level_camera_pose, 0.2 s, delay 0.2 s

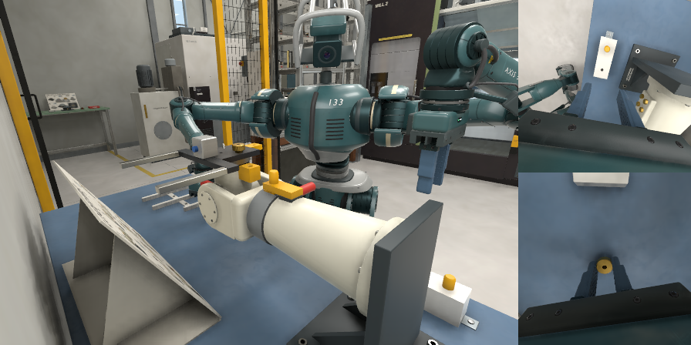R -177 395 799, 0 100 -1, 56 1 83, 25. L 286 174 438, -1 100 0, -75 0 -66, 44. Base. Camera 417, -1 32 95, 100 4 0
R456599450500600499556501583025 L571543360499600500425500434044 B500500500

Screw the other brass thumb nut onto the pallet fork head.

R459585448500600499542501591000
